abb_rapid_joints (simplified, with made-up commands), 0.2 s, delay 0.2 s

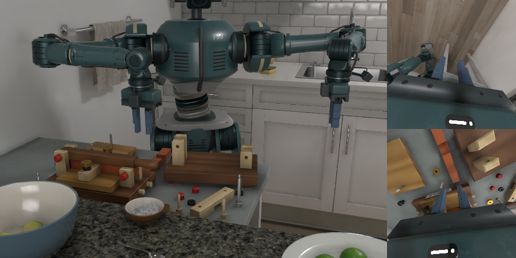R joints 98 56 -96 127 -86 88 -79, 356 -199 147, 0 1 -100, 51 86 1, 27. L joints 109 71 -106 107 96 -90 -69, 420 360 168, 0 0 -100, 97 -24 0, 29. Torso joints 405. Base. Camera 1574 -176 543, -95 10 -31, 11 99 -1
T_ROB_R: MoveAbsJ [97.9,56.4,-95.8,127.1,-85.7,87.6,-78.9], v10, fine, tool0;
T_ROB_R: g_MoveTo 26.8;
T_ROB_L: MoveAbsJ [109.0,71.2,-106.1,107.2,96.2,-90.0,-68.7], v10, fine, tool0;
T_ROB_L: g_MoveTo 29.4;
Set_torso [404.9];
Set_base [0.0,0.0,0.0];

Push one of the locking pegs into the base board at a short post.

T_ROB_R: MoveAbsJ [92.5,65.3,-99.0,128.1,-93.5,83.9,-84.4], v200, fine, tool0;
Set_base [0.1,0.0,0.0];
